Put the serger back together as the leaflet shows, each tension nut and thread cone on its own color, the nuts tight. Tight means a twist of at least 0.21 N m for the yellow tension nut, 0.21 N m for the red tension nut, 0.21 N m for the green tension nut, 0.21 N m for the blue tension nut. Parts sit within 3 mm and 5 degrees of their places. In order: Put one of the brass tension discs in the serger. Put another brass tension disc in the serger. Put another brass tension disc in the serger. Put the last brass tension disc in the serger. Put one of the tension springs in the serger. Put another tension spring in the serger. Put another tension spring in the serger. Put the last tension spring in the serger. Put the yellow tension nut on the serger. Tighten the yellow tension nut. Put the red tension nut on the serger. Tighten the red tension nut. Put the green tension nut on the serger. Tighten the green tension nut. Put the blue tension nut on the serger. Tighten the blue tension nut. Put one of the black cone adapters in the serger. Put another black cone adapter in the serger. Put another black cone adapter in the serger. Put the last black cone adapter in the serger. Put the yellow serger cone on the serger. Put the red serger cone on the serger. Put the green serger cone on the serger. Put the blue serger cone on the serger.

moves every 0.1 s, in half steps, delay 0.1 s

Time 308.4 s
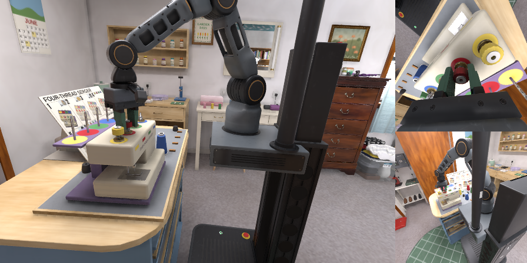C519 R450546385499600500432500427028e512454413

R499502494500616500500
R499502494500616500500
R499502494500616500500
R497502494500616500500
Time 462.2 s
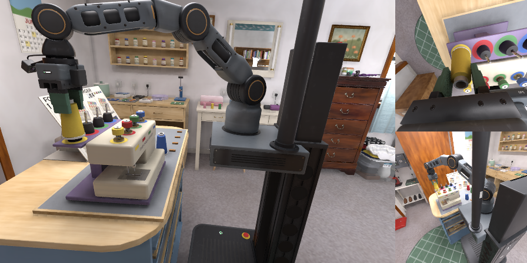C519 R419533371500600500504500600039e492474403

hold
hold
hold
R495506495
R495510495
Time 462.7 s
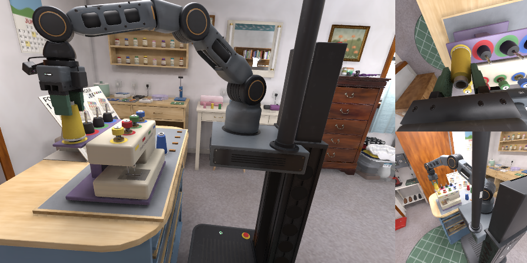C519 R419533371500600500504500600039e492474403

R495512497
R495508497500500500510
R495504497500500500509
hold
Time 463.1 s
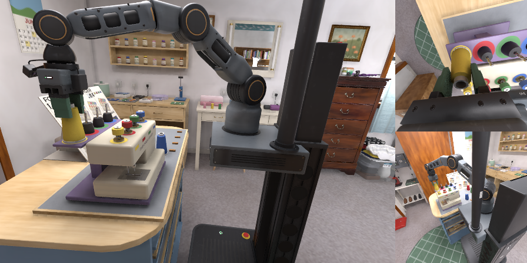C519 R419535371500600500504500600039e492474403

hold
hold
hold
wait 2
R495484497
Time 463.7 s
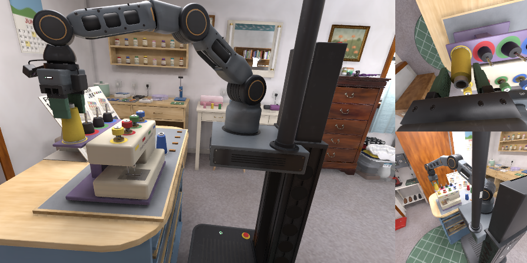C519 R419535371500600500504500600048e492474403

R495464497
R496448501
R496448509500500498508
R494460534
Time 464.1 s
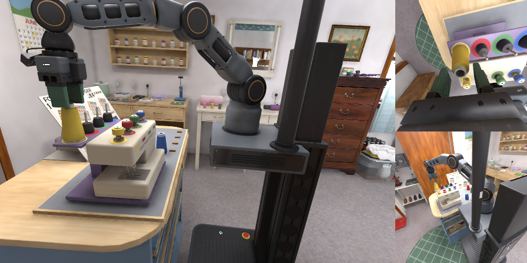C519 R419525372500600500504500600048e493473404

R493478562
R494496587
R495508601
R493516605
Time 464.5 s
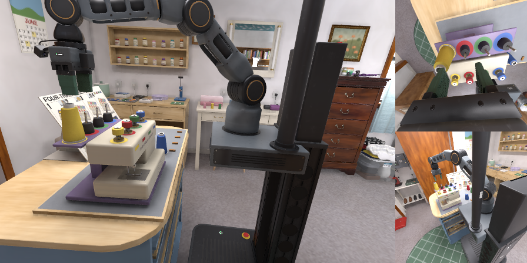C519 R418523389500600499504501600056e495466413

R494520607
R494524607
R495526605502500500500
R495530605
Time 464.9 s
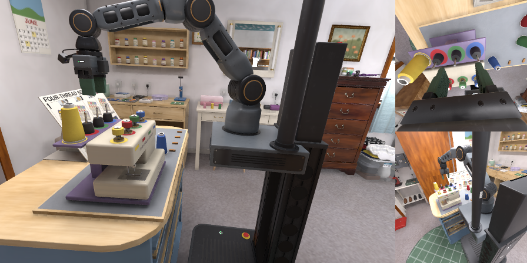C519 R417528412500600499504501600056e497462422

R495530605
R496532607
R495534605
R495536603
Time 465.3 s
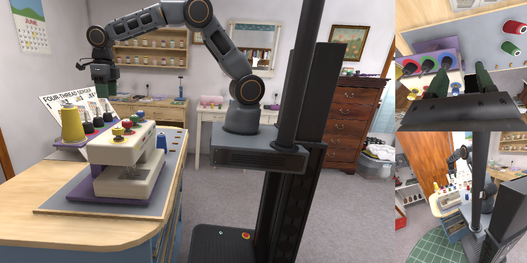C519 R417533432500600500504500600056e497461429

R497538602
R497540602
R497544600
R496550598
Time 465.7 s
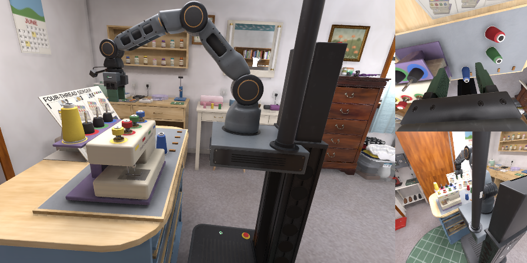C519 R416542457500600500504500600056e494464440

R498554596
R497560592
R498566586
R497576572
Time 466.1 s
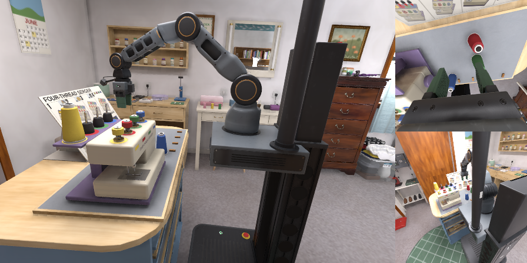C519 R416554477500600500503500600056e489471449

R498580555
R498572531
R500556510
R500536500
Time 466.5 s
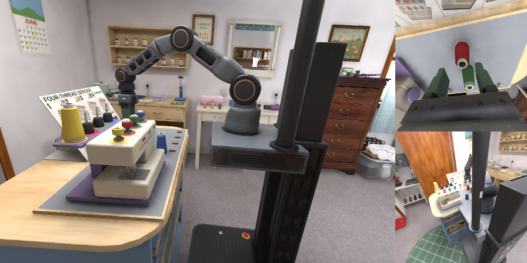C519 R415567485501600500503500600056e486478454

R500522498
hold
R501504496
hold
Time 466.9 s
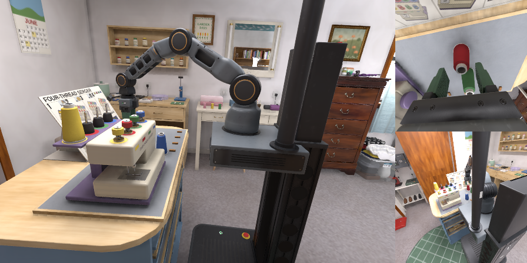C519 R415571486500600500504500600056e484480455

R499502496
hold
hold
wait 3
R504502497
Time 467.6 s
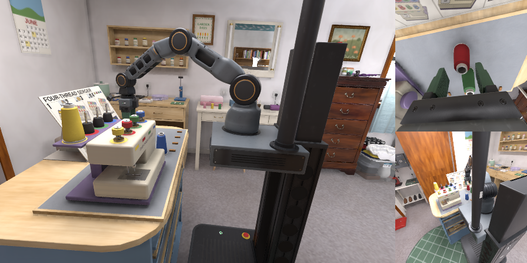C519 R415571486500600500504500600056e484481455

hold
hold
hold
R502520498
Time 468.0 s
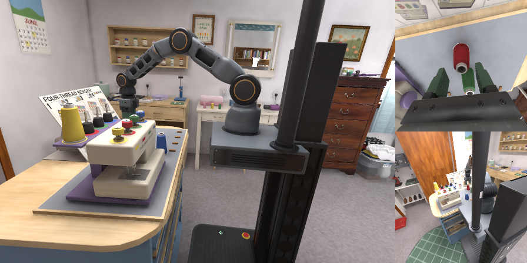C519 R416571486500600500504500600056e484480455

R504536499
R504544499
R502540498
R501532496
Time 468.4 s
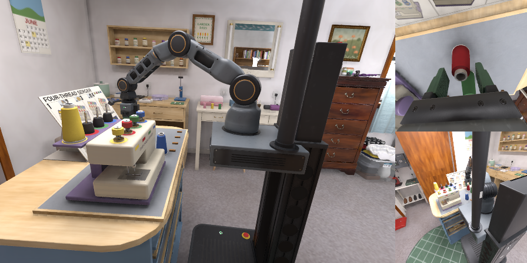C519 R416579486500600500504500600056e483484456

R500520498
R500510498
hold
R501502496500500500471
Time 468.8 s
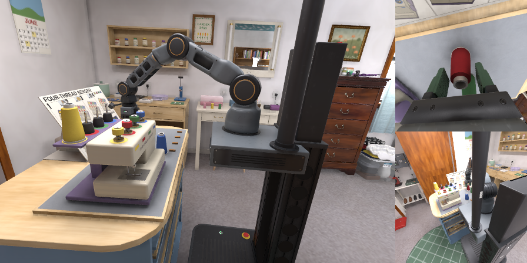C519 R416581486500600500504500600056e482485456

hold
hold
hold
hold
hold
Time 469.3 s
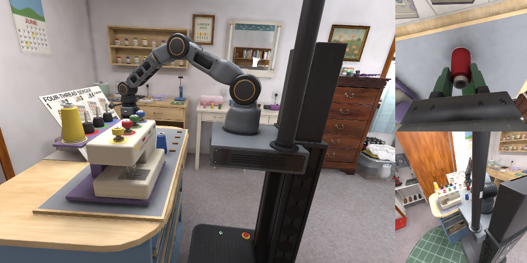C519 R416581486500600500504500600038e482485456

hold
hold
R500482498
R499460496
R500432488
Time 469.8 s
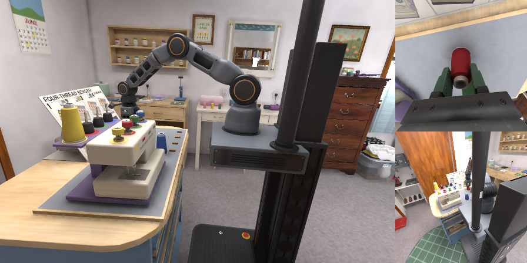C519 R416580486500600500504500600037e482484456

R501416475
R499402462
R500402447
R501408433
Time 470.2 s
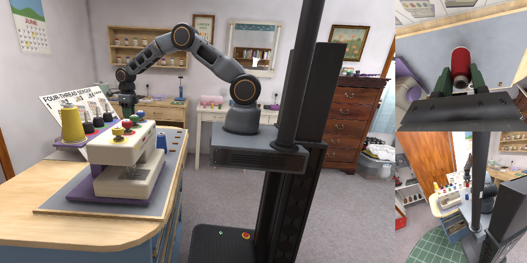C519 R416560481500600500504500600037e489472450

R502412424
R501418418
R500422414
R499426411
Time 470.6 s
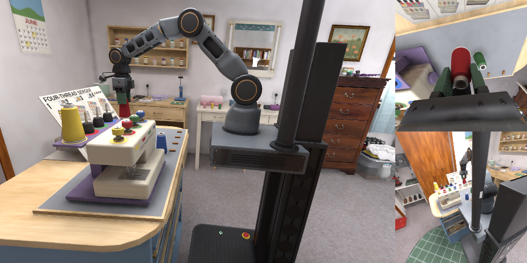C519 R417542465500600500504500600037e495464442

R501428408
R501432406
R500436404
R501440400
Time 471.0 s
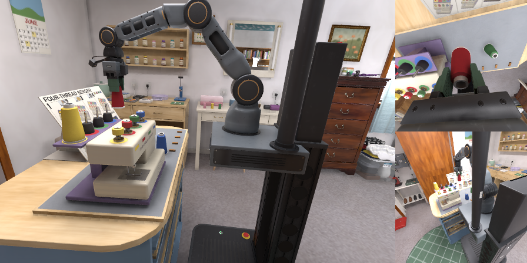C519 R417528449500600500504500600037e499460436

R501446398
R501452396
R501462396
R502472390
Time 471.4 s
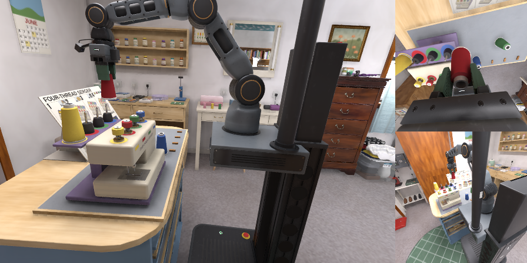C519 R418515428500600500504500600037e501458428

R501482386
R500496384
R501510386
R501520396
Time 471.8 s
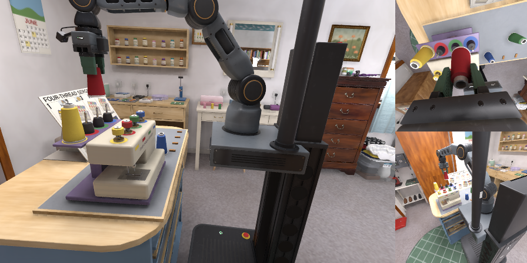C519 R419511402500600500504500600037e498462417

R500528414
R498540445
R497552472
R496556491
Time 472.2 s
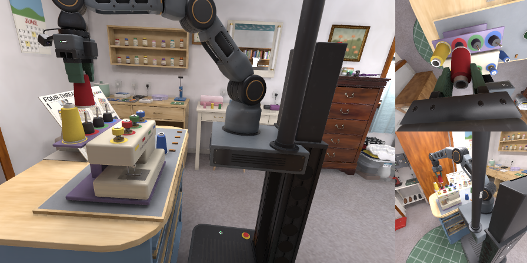C519 R419518387500600500504500600037e496466411

R497552496
R497540496
R498524498
R498512498
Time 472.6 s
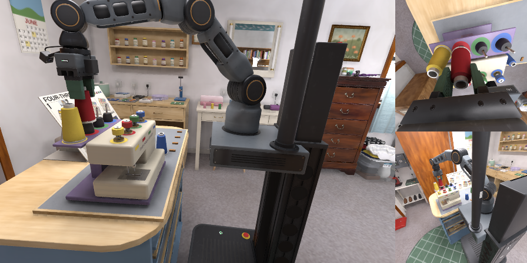C519 R419527386500600500504500600037e495467411

hold
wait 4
R495502497
R493502495
hold
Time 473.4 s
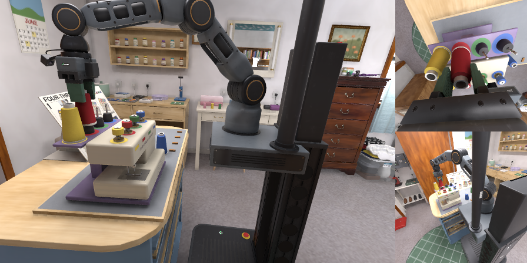C519 R419528386500600500504500600037e495467411

hold
R498500498
hold
hold
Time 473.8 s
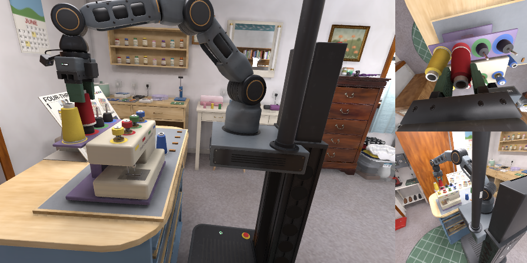C519 R419528386500600500504500600037e495467411

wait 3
R500510498
R502518498
R500518498
R497514496
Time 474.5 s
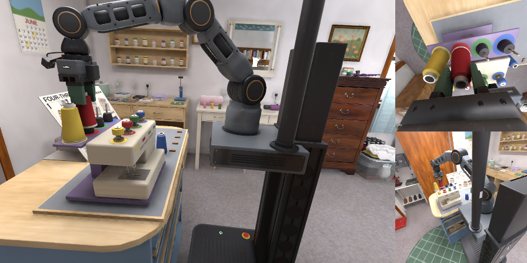C519 R420530386500600500504500600037e495467411

R497514496
R497512496
R498510498
R498510498
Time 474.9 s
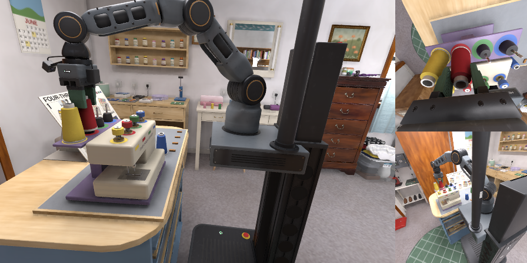C519 R420533386500600500504500600037e495467411

hold
hold
hold
R497506496
R495512497
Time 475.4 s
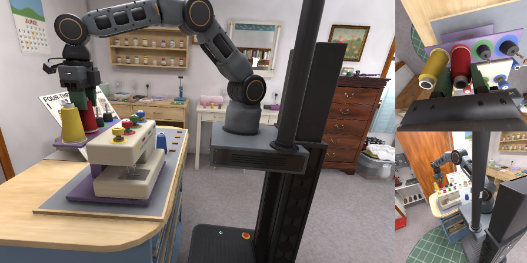C519 R420533387500600500504500600037e495467411

R495512497
R497510496500500500510
hold
hold
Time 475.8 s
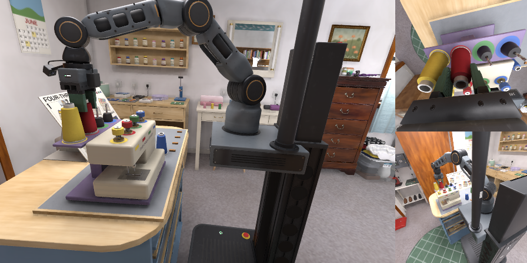C519 R420535386500600500504500600037e495468411

hold
hold
hold
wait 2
R495484497
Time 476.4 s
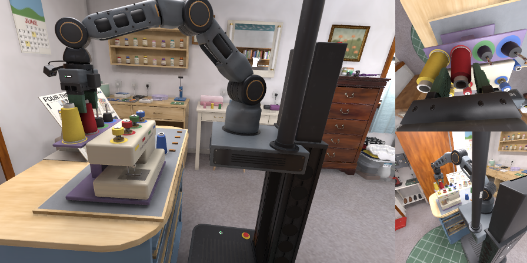C519 R420535386500600500504500600047e495467411

R496464499
R498448502
R500446510502500500508
R504460534
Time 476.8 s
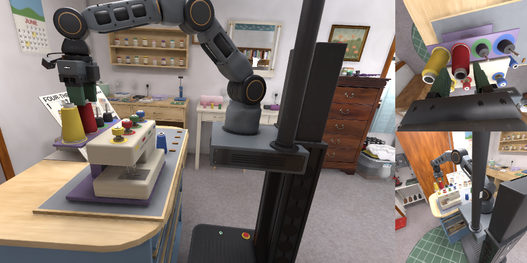C519 R420527387500600500504500600047e496465412

R509478559
R514498583
R516510597
R520520604
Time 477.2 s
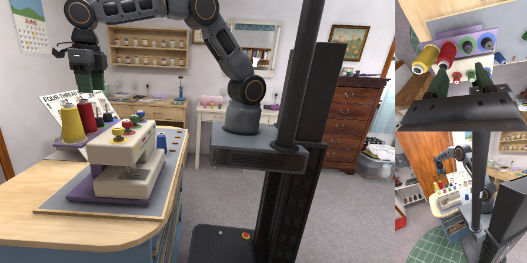C519 R422523401500600500504500600055e502459420

R520524604500500500500
R520528604
R519532602
R519534602
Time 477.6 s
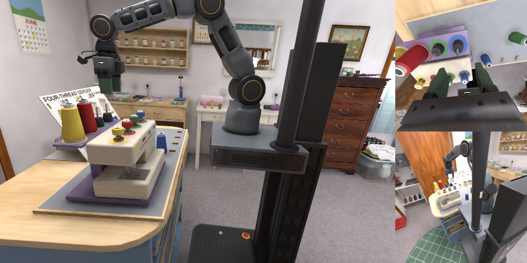C519 R427528424500600500503500600055e506455428

R521534602
R521536602
R519540602
R519544600
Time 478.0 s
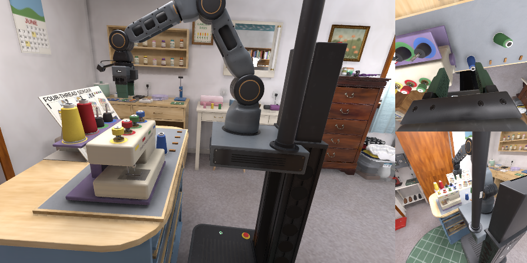C519 R431535446500600500503500600055e508453436

R519546598
R520550594
R517556592
R517564590
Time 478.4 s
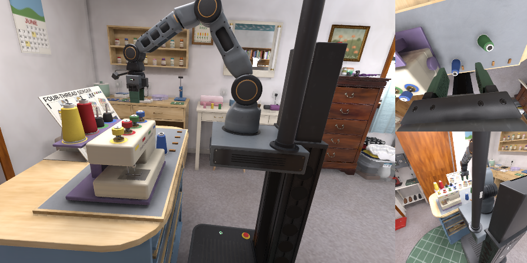C519 R436545467500600500503500600055e506456444

R516570583
R515580568
R512582551
R505574528
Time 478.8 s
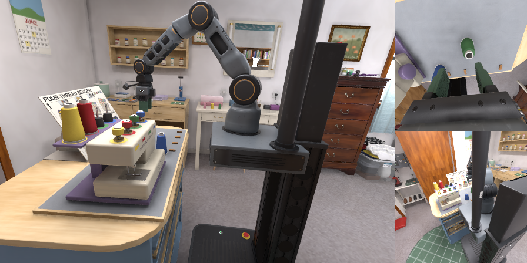C519 R439558483500600500503500600055e502460451

R502558510
R500538500
R499522496
R499510496
